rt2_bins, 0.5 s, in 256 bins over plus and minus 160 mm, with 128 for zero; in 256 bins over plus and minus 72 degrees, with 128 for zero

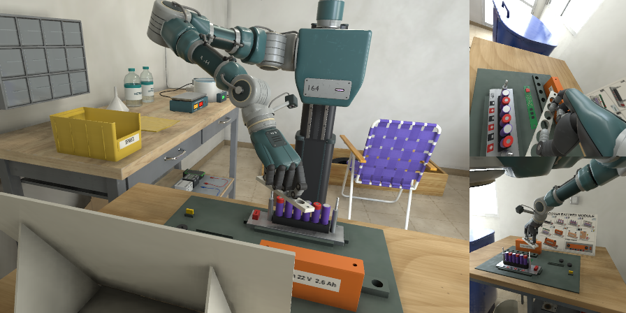R 499 -40 949, -5 3 -100, 67 75 -1, 24, tips 16 20 107, 16 73 108, 6 45 63, -10 43 56, -22 42 51. Base. Camera 1101 28 1250, -90 -26 -35, -29 96 4

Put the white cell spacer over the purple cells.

0 103 144 131 132 134 161 230 128 128 128 128 128 128 128 128 128 128 128 128 128 128 128 128 128 128
